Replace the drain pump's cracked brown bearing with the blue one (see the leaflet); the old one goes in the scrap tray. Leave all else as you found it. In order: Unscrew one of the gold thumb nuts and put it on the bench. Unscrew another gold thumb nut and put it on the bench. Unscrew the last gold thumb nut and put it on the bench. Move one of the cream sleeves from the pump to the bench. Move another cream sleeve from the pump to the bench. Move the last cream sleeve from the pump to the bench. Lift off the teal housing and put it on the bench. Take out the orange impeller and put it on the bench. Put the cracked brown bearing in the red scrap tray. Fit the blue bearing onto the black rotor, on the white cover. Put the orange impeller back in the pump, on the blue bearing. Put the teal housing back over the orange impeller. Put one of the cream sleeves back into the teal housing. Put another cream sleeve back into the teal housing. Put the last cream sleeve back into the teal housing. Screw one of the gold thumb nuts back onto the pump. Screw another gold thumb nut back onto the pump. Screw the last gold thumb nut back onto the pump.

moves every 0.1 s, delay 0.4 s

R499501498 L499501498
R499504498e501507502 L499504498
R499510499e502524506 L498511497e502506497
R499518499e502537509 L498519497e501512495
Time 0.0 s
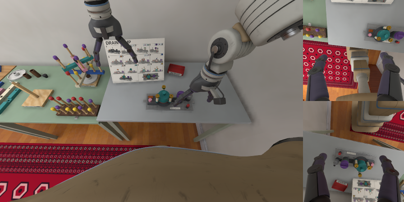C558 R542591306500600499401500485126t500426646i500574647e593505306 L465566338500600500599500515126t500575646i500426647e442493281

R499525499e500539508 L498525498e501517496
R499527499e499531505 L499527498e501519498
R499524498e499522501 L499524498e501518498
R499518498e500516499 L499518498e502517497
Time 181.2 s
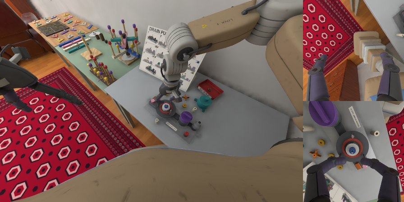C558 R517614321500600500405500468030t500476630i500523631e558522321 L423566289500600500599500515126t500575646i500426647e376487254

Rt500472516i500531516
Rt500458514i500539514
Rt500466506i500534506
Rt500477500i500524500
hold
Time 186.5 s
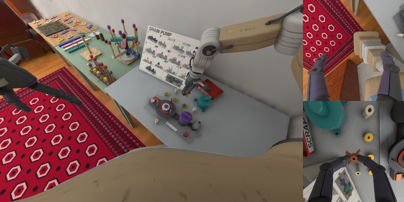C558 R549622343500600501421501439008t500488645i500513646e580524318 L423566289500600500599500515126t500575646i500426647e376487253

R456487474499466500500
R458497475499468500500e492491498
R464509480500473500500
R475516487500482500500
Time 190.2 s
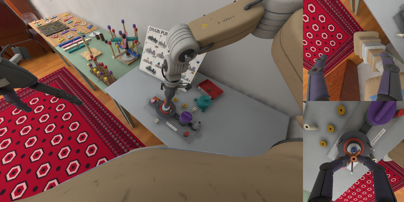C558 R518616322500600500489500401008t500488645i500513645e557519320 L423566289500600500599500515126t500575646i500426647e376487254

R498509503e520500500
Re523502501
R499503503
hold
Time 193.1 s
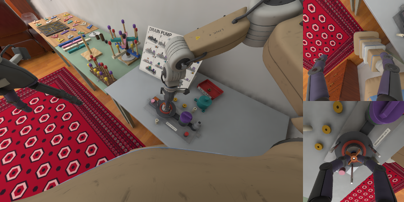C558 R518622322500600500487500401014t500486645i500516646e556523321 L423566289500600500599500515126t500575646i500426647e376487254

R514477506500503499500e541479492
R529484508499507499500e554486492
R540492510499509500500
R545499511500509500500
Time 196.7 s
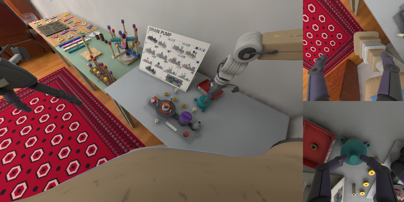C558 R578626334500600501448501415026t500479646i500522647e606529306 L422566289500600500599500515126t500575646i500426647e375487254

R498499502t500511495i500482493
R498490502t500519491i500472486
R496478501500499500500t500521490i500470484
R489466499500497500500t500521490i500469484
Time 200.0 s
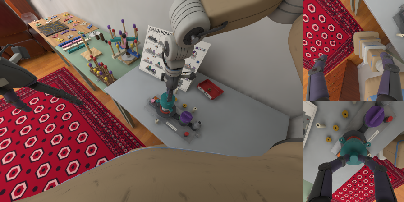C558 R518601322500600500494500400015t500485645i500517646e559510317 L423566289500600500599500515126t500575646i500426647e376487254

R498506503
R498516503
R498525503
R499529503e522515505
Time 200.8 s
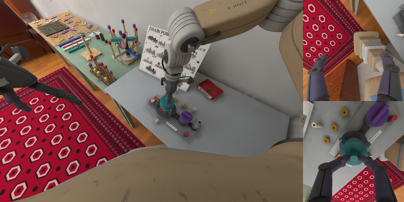C558 R518610322500600500494500400015t500485645i500517646e558516319 L423566289500600500599500515126t500575646i500426647e376487254

hold
hold
hold
hold
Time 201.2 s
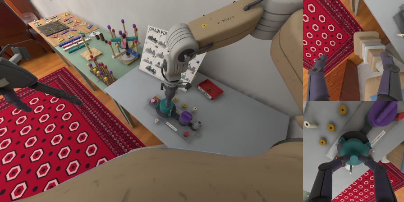C558 R518615322500600500494500400015t500485645i500517646e557518320 L423566289500600500599500515126t500575646i500426647e376487253

hold
R499502504
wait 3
R498502503500499500500t500511496i500484494
R498502503500498500500t500499500i500499500
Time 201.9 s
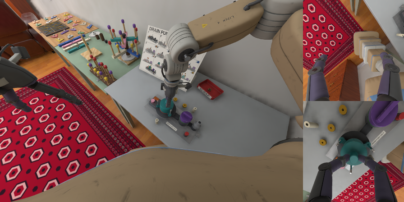C558 R518615322500600500494500400015t500485645i500517646e557519320 L423566289500600500599500515126t500575646i500426647e376487254

R499501502t500498500i500502500
R499499502t500496500i500504500
R498491503t500490500i500510500
R496483501500497499500t500488500i500511500
R489485490500485499500t500492500i500507500
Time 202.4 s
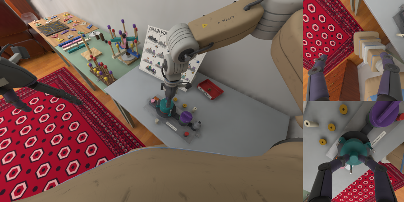C558 R518615322500600500496500400019t500482646i500518647e558518320 L423566289500600500599500515126t500575646i500426647e376487254

R481493478500472500500
R476508472500465500500
R475522470500462499500
R477532474499467499500
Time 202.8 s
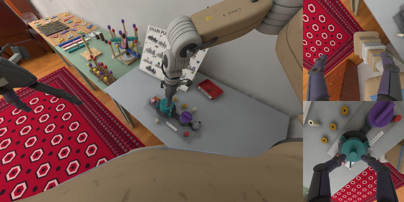C558 R516609320500600500505500400040t500471646i500528647e556514318 L423566289500600500599500515126t500575646i500426647e376487253

R482536480499475500500e493520504
R490532489500485500500
R495524496500493500500
R497513501
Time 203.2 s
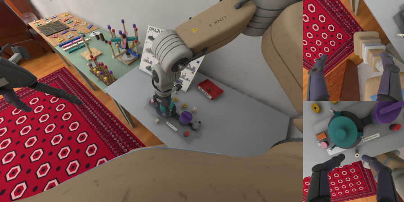C558 R507616307501600500554500416040t500471646i500528647e545518318 L423566289500600500599500515126t500575646i500426647e376487254

R498505503
hold
R498502502
R498503502t500505500i500495500
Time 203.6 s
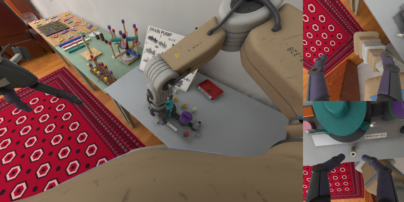C558 R505626303500600500566500425041t500471646i500528647e539525318 L423566289500600500599500515126t500575646i500426647e376487254

R498507503
R498511503t500505500i500495500
R498513503t500505500i500495500
R498514502t500505500i500495500
R498514502t500505500i500495500
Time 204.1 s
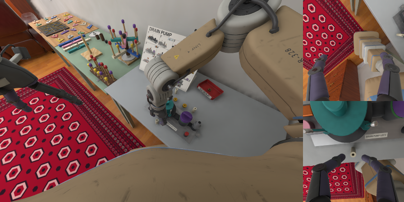C558 R505627303500600500566500425034t500475646i500525647e539526318 L423566289500600500599500515126t500575646i500426647e376487254

R497512503t500505500i500495500
R497508503t500505500i500495500
Rt500505500i500495500
Rt500505500i500495500
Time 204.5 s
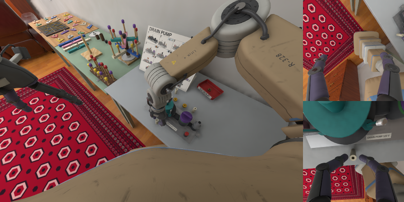C558 R505632303500600500566499425022t500481646i500520647e539530318 L423566289500600500599500515126t500575646i500426647e376487254

Rt500501500i500499500
Rt500504498i500492497
R499501503500500500500t500509496i500485493
R499492504500501500500t500513494i500480491
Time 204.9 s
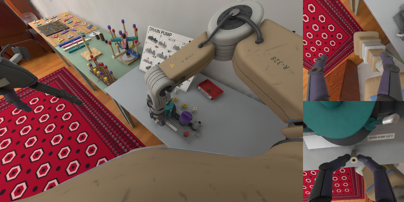C558 R504634303500600500566500424013t500486646i500515647e538531318 L423566289500600500599500515126t500575646i500426647e376487254

R498480506500503500500i500482492
R498469513500511500500i500482492
R499461522500519500500
R500458528500525500500e537466500
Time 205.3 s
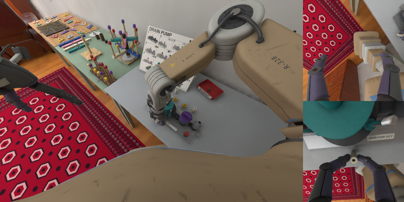C558 R505632303500600500565500424010t500487646i500514646e539530318 L423566289500600500599500515126t500575646i500426647e376487254

R500458532500528499500
R499462532500529499500
R499466532500528499500
R499479527499523499500
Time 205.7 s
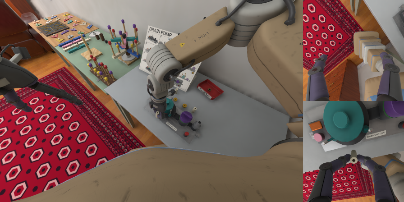C558 R505615310499600500544501410010t500487645i500514646e545518318 L423566289500600500599500515126t500575646i500426647e376487254

R499491520500516500500
R499499512500509500500
hold
R498502503500500499500
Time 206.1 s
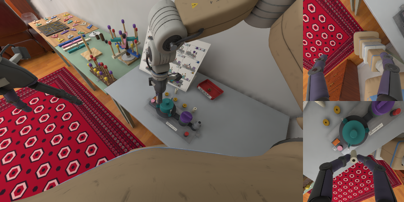C558 R506601322500600500505500400010t500487645i500514646e548511316 L423566289500600500599500515126t500575646i500426647e376487254

hold
R498502503
R498506503
R498511503
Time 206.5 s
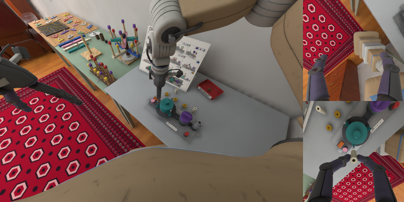C558 R506600324500600500497500400010t500487645i500514646e548511316 L423566289500600500599500515126t500575646i500426647e376487254

R498513503500500499500
R498513504
R498512503
R498511503
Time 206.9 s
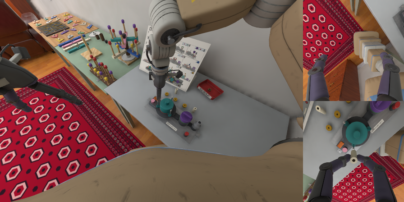C558 R506602324500600500498500400010t500487645i500514646e548512316 L423566289500600500599500515126t500575646i500426647e376487254

R498510503
R498509503
hold
hold
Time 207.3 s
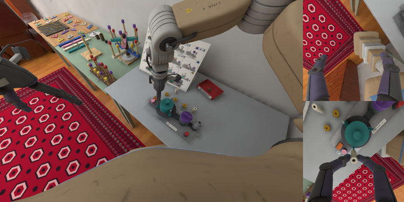C558 R506607324500600500498500400010t500487645i500514646e547515317 L423566289500600500599500515126t500575646i500426647e376487254

hold
R498511504
R498520504
R498525503
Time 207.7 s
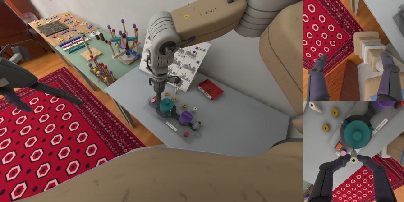C558 R506609324500600500498500400010t500487645i500514646e547516318 L423566289500600500599500515126t500575646i500426647e376487254

R498524503
R498519502
R498513503
R498507503
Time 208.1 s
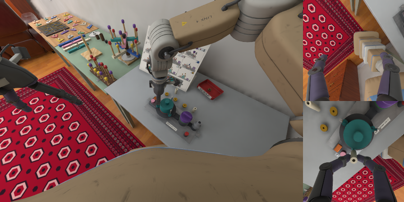C558 R506615324500600500498500400010t500487645i500514646e546521319 L423566289500600500599500515126t500575646i500426647e376487254

hold
R499502503
hold
R498502503t500509497i500486495
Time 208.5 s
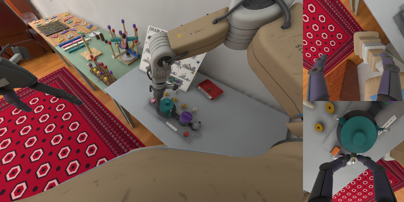C558 R506620324500600500498500400010t500487645i500514646e545525319 L423566289500600500599500515126t500575646i500426647e376487254

R498502503500501499500t500503499i500495499
R498502503500502500500t500499500i500501500
Rt500497500i500503500
R498500503t500495500i500505500
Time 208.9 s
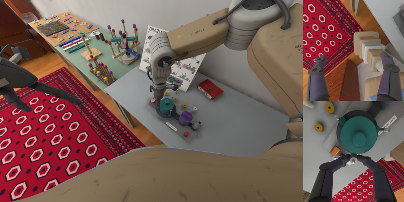C558 R506620324500600500498500400010t500487645i500514646e545525319 L423566289500600500599500515126t500575646i500426647e376487254

R498491503t500485500i500514500e522486501
R499481504500502499500t500487500i500512500e525480500
R502476508499507499500t500492500
R508476514499516500500
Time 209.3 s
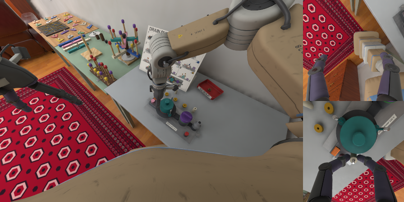C558 R506620324500600500496500400017t500483646i500517646e546525319 L423566289500600500599500515126t500575646i500426647e376487254

R519487524500531500500
R528501533500545499500
R533510538500553499500
R533514537500553500500
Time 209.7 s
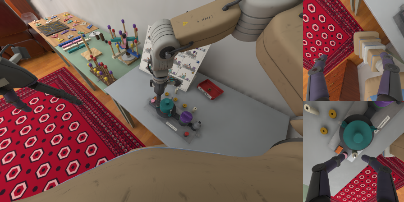C558 R508610327500600500483500401040t500471646i500528646e549518319 L423566289500600500599500515126t500575646i500426647e376487254

R533518536500553500500e546514502
R533521537501553499500
R530523535501548499500
R526525531501542499500
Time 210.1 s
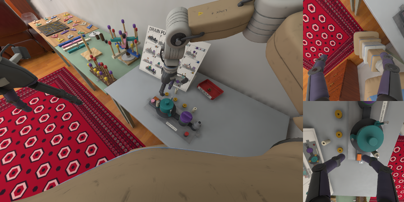C558 R521612340500600500422500437041t500471646i500529646e559522320 L423566289500600500599500515126t500575646i500426647e376487253

R518523522500529500500
R510519514500517500500
R503512508
R499505504501501499500
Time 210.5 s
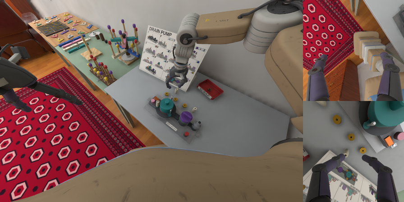C558 R535621353500600500400501504041t500471646i500529646e563531322 L423566289500600500599500515126t500575646i500426647e376487253

hold
hold
R499507503t500505500i500495500
R499512503
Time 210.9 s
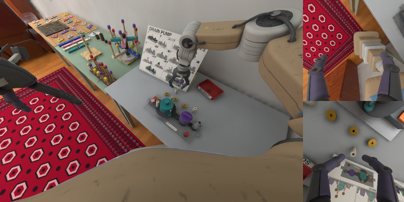C558 R538626356500600500402500519041t500471646i500529646e564535322 L423566289500600500599500515126t500575646i500426647e376487253

R499514503t500505500i500495500
R499514503t500505500i500495500
R499513503t500505500i500495500
R499512503t500505500i500495500
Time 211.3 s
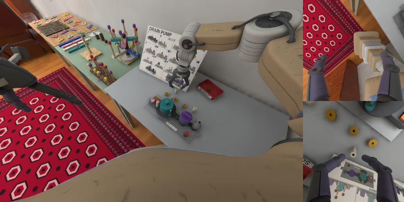C558 R538628356501600500402501519034t500475646i500525646e564536322 L423566289500600500599500515126t500575646i500426647e376487253

R499509503499500501500t500505500i500495500
Rt500505500i500495500
R499502504500500500500t500505500i500495500
Rt500505500i500495500
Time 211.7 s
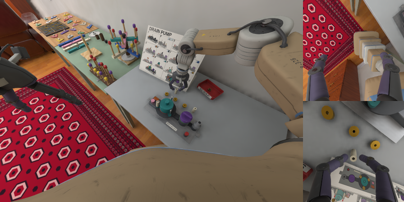C558 R538633356501600500402501519023t500481646i500520646e563539322 L423566289500600500599500515126t500575646i500426647e376487253

Rt500501500i500498500
R498500503t500504498i500493497
R498493502t500509496i500486494
R498483501500501500500t500513494i500481491
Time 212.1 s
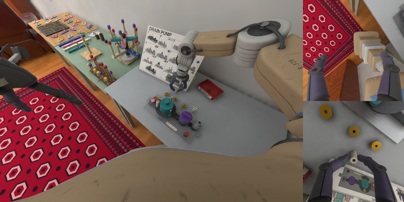C558 R538633356500600500402500519013t500486646i500516647e563540322 L423566289500600500599500515126t500575646i500426647e376487253

R495473495500504500500i500482492
R491467487499506500500i500482492e532471495
R488464481499508499500t500512495e528468494
R486464478499510499500e527467492
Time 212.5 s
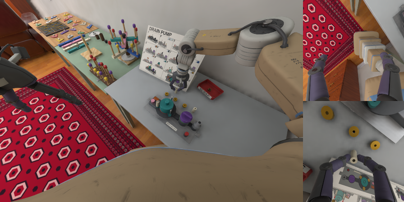C558 R538629356500600500402500520010t500487646i500514646e565537322 L423566289500600500599500515126t500575646i500426647e376487253

R485466476499511500500e527467490
R485467474499512500500e526467488
R484469473499512500500e524468487
R485476475499511500500e523476489
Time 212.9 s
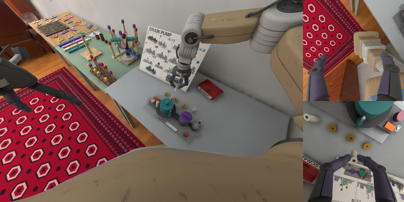C558 R534614347500600501405500531010t500487645i500514646e567525321 L423566289500600500599500515126t500575646i500426647e376487254

R488488481498509500500e522489493
R491499489498506500500e524498496
R495503497499503500500
R497502501
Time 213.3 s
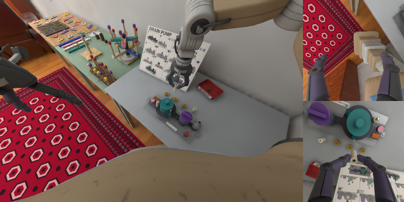C558 R528600335500600501412499547010t500487645i500514646e567512317 L423566289500600500599500515126t500575646i500426647e376487254

hold
hold
R499506503
R499512503500500500500
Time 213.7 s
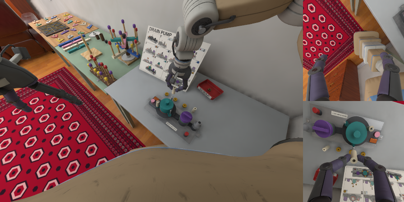C558 R526600331500600500415500552010t500487645i500514646e566511317 L423566289500600500599500515126t500575646i500426647e376487254

R499514502
R499513502
R498512503501500500500
R498510503
R499509503
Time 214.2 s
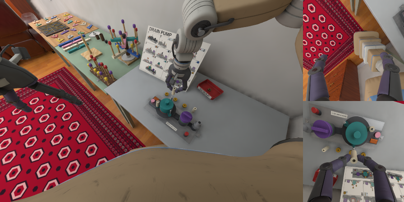C558 R526603331500600500415500552010t500487645i500514646e567513318 L423566289500600500599500515126t500575646i500426647e376487254

R499509503
hold
hold
hold
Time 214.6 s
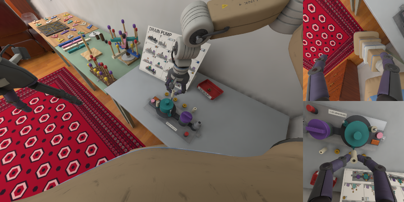C558 R526607331499600501415499552010t500487645i500514646e566516319 L423566289500600500599500515126t500575646i500426647e376487254

R499510503
R499520503
R498524502
R498524503
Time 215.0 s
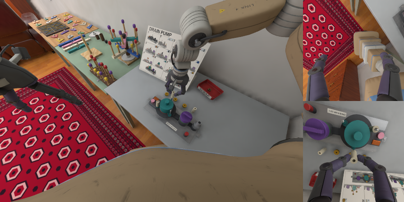C558 R526609331499600501415499552010t500487645i500514646e566517319 L423566289500600500599500515126t500575646i500426647e376487254

R499519503
R499513502
R499507503
hold
